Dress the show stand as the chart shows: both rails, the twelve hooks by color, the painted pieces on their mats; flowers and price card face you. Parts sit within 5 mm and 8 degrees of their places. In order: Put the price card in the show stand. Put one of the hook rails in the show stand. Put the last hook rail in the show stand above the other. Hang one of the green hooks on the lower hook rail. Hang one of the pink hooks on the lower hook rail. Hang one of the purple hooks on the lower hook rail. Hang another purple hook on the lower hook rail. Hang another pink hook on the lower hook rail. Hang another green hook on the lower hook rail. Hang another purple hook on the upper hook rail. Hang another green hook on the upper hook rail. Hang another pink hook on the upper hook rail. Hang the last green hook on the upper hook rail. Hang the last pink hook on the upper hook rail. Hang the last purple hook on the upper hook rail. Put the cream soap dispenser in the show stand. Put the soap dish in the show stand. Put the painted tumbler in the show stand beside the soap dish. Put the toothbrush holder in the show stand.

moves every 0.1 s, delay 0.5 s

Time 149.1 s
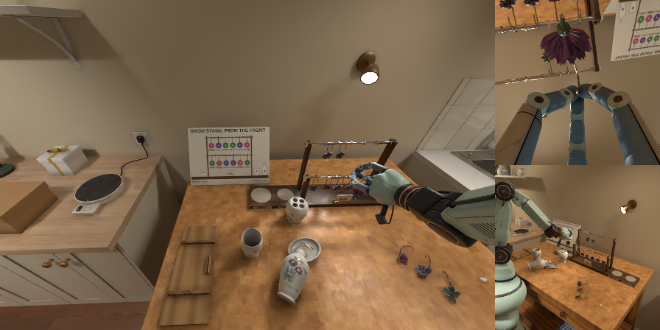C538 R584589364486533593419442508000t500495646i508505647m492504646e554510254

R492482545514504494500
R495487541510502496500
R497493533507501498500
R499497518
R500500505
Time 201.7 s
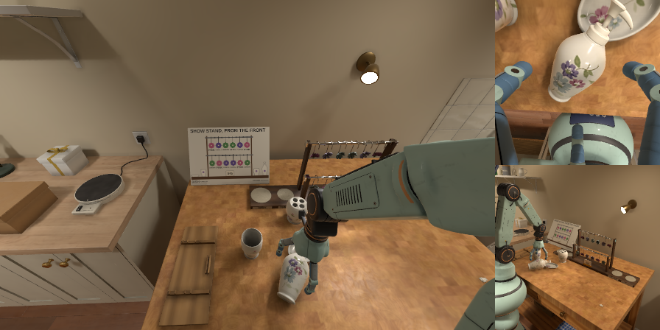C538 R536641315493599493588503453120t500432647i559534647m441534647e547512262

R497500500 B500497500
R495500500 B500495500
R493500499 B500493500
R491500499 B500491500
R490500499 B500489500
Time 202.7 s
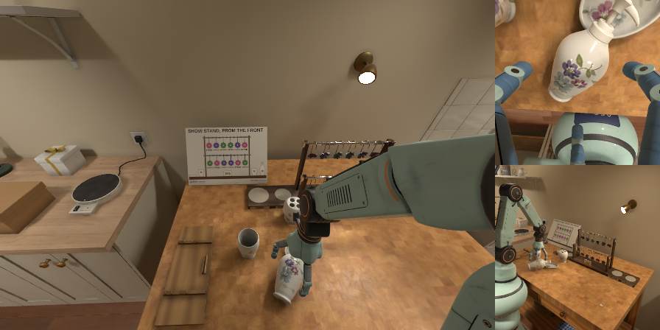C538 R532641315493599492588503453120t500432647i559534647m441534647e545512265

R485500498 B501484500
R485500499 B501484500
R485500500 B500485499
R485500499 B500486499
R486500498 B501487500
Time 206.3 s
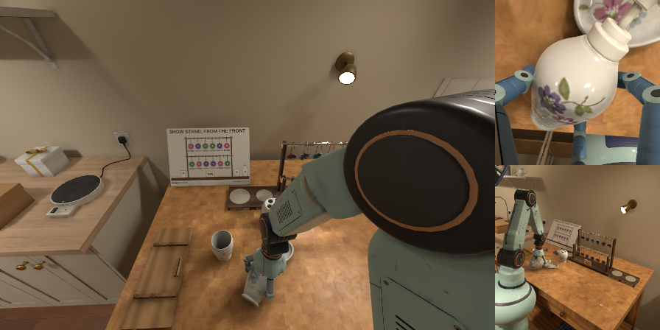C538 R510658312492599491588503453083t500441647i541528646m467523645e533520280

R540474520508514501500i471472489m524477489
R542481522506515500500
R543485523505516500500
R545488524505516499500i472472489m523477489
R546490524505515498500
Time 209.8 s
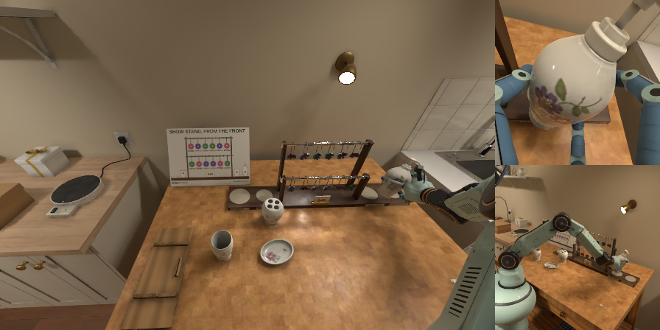C538 R659630395511543590596518480084t500438646i542525646m466520646e601548295

R505514512
R500505504502500499500i481471491
hold
hold
hold
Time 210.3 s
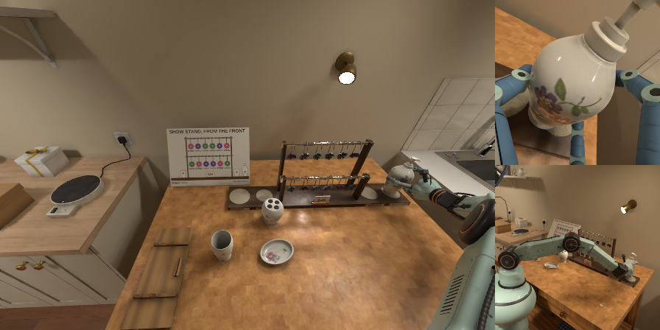C538 R673636407496530595600503503084t500438646i542525646m466520646e615577299

R498499500m516475491 B500498500
R495499500 B500495500
R492499500 B500492500
R490500499i482471492 B500489500
R487500499 B500487500
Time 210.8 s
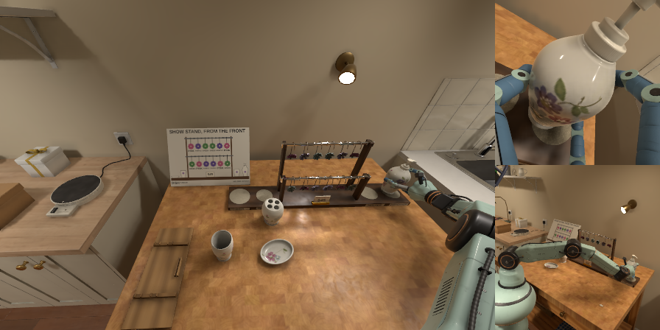C538 R675640410496528596600500504084t500438646i542525646m466520646e617584301

R488499499 B500487500
R488499499 B500488500
R489498499 B500489500
R491499499 B500491500
R494499500 B500494500
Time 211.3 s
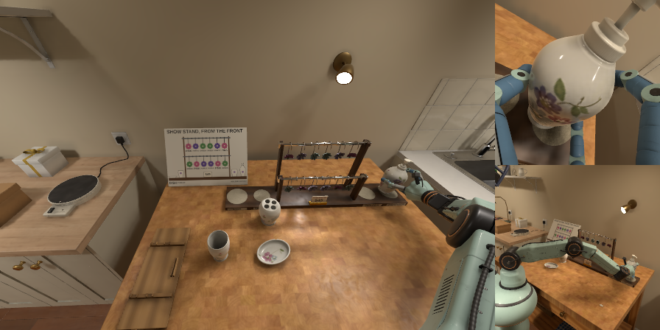C538 R671640410496528596600500504084t500437646i541524646m465519646e615581301

hold
hold
hold
hold
hold
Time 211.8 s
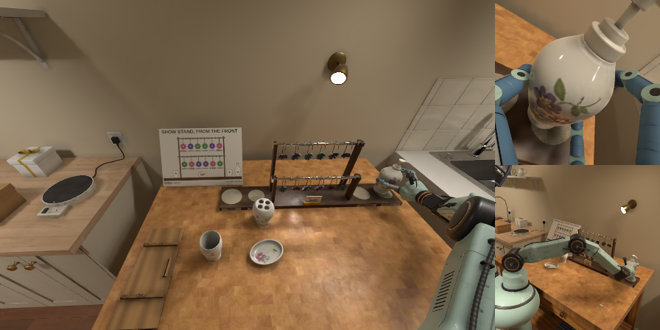C538 R665640410496528596600500504084t500437646i541524646m465519646e612576302

R506499501500497499500
R511500501499495497500
R512502500499494496500
R510504500499495497500i483472492m517476491
R505506500499497498500
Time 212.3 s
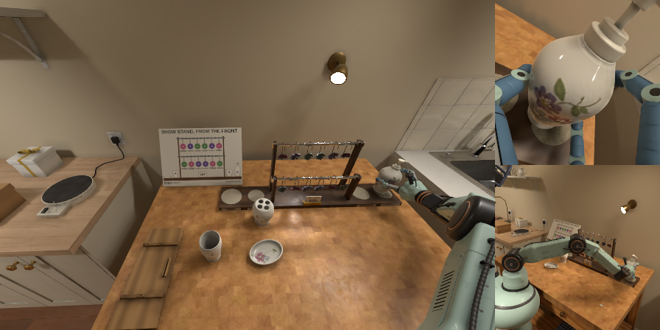C538 R665640410496528596600500504084t500437646i541524646m465519646e612575302

R501506500t500529499i484480495m516484494
R499504500t500510501i495493500m505494499
Rt500499500i501500500m499500500
Rt500497500i503501500m497501500
Rt500495500i504502500m495502500
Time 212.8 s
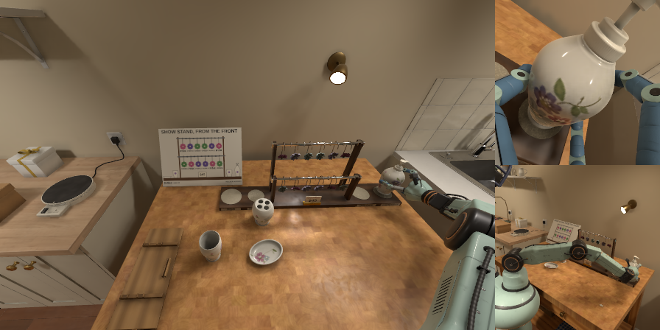C538 R670642410489530595599495513084t500437646i541524646m465519646e616584301

Rt500488500i516508500m476513500
Rt500493500m478513500
Rt500501501i510505500m485509500
Rt500509500
R501498494t500508501i500499500
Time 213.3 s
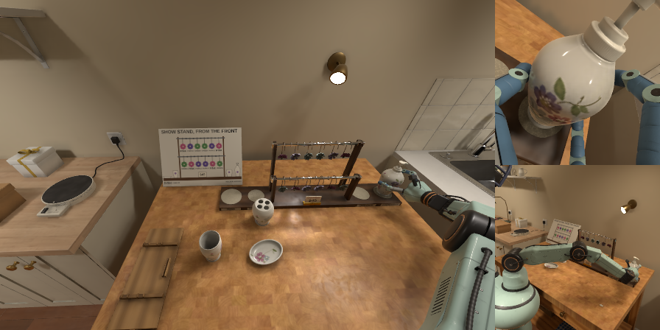C538 R670643410489530595599494513090t500434646i543526646m464521646e617586302

R502494482
R502491469499501501500
R501489459497502503500
R492489455495505504500
R478491456492509505500
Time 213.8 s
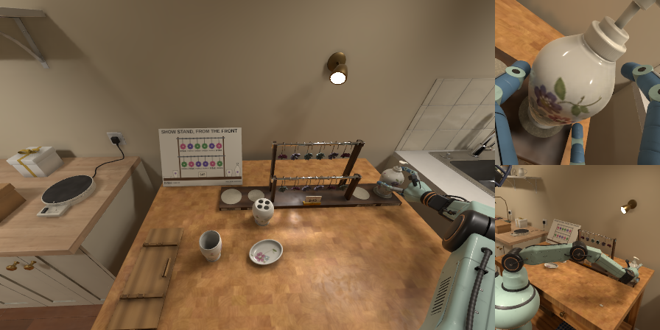C538 R670643410489530595599494513117t500432646i557533647m443532647e617586302

R464493461489511504500t500498500i501501500m499501500
R456496468488510500500
R452497472487508498500m499501500
R450497475487507496500
R449498477487505495500
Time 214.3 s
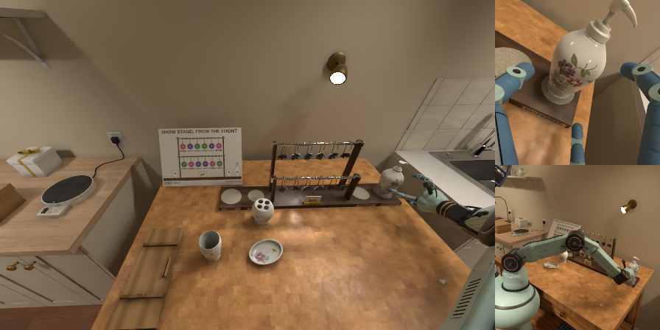C538 R668639391494534594600499507115t500434647i557532647m443532647e616568294

R447499478487502496500
R447498480488500496500
R448498482488499495500
R448499483488498495500
R448500483489496496500
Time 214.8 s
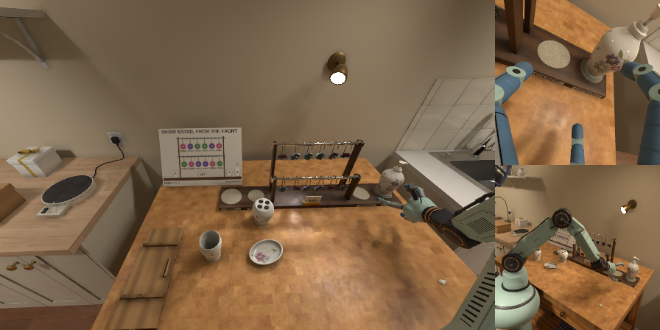C538 R644637374511553584599496490118t500433647i558533647m442533647e597538288

R448500484490494496500
R447500484490493496500
R447500485490493496500
R448501485490491497500
R447502485490490497500
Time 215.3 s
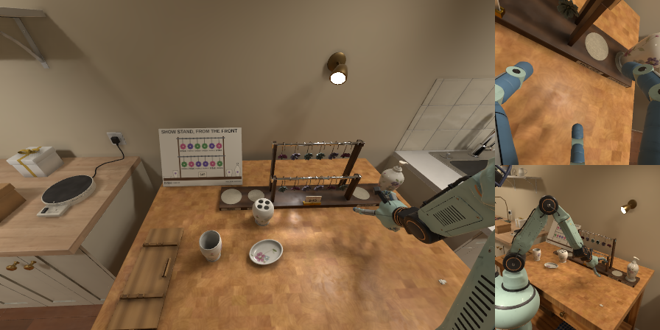C538 R616636363516569571599485492118t500433647i558533647m442533647e576523281

R447502486491489497500
R448503486491489497500
R448503486491488497500
R446505486490487497500
R446506487490486498500
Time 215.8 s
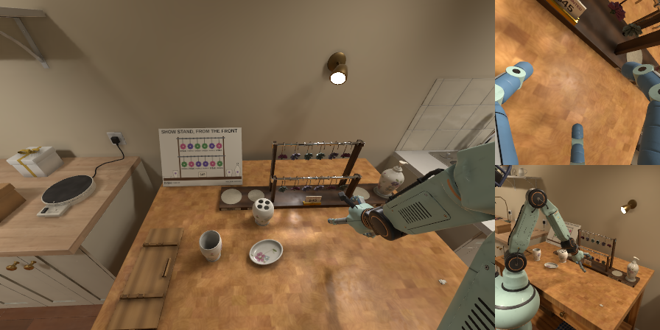C538 R587637354513580559597478509118t500433647i558533647m442533647e560516273

R445507487489486498500
R445508487488486499500
R446509488488486500500
R448510489487486500500
R451512490486487500500
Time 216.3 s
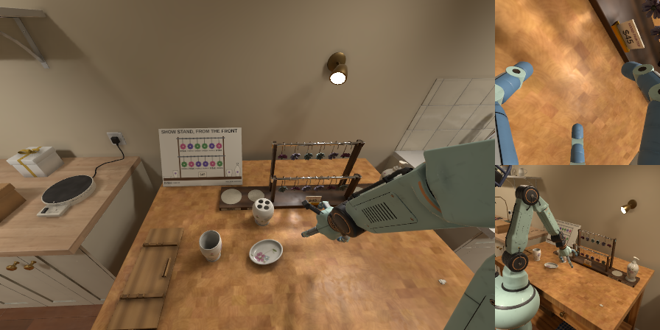C538 R559638346507588547591475534118t500433647i558533647m442533647e550513266

R451517490486487500500
R459522492487489501500
R471526495489492500500
R484524498493496500500
R494513500496498500500
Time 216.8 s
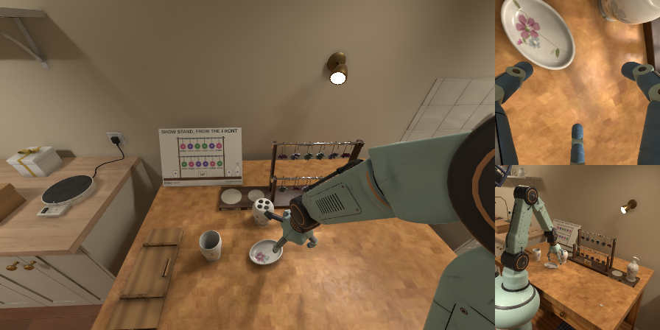C538 R530642338500597526578484561118t500433647i558533647m442533647e544514268

R499503500
hold
hold
R502509504
R503518506501499501500
